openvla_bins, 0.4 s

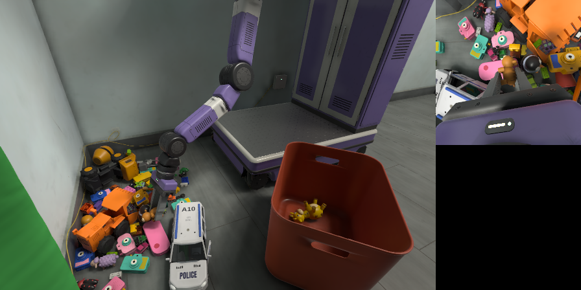R -223 245 775, -27 95 18, -62 -31 72, 37. Camera 690, 1 -86 -52

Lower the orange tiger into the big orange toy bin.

136 97 122 128 128 128 1
